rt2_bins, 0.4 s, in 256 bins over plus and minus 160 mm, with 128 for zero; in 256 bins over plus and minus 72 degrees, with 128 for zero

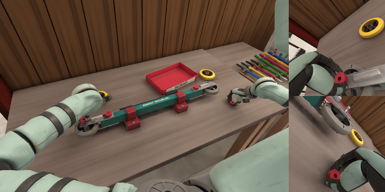R 423 -399 15, 0 0 -100, 100 -10 0, 18, tips 13 24 104, 19 54 105, 3 56 105. L 533 323 113, 0 0 -100, -88 -47 0, 19, tips 13 -23 104, 19 -56 105, 3 -55 105. Base. Camera 39 285 636, 67 -31 -67, -41 -91 1

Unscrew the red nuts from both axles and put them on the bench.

0 128 128 128 128 128 128 245 128 128 128 128 128 128 128 128 128 126 129 138 128 128 127 241 128 128 128 128 128 128 128 128 128 128 128 128
